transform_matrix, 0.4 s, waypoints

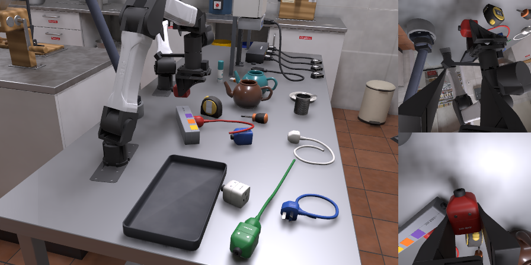R 172 68 78, 4 5 -100, 15 99 6, 41. L 115 173 245, 19 -74 -64, 94 -6 34, 62. Camera 370 -1062 488, -10 89 -45, 99 13 3
right matrix: -0.989 0.145 0.041 0.172 0.147 0.988 0.054 0.068 -0.033 0.059 -0.998 0.078; gripper: 0.041
left matrix: 0.293 0.938 0.185 0.115 0.665 -0.060 -0.745 0.173 -0.688 0.341 -0.641 0.245; gripper: 0.062

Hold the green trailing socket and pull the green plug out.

right matrix: -0.942 -0.326 0.082 0.218 -0.326 0.945 0.018 -0.015 -0.084 -0.010 -0.996 0.100; gripper: 0.031
left matrix: 0.291 0.938 0.185 0.115 0.666 -0.060 -0.744 0.173 -0.687 0.340 -0.642 0.245
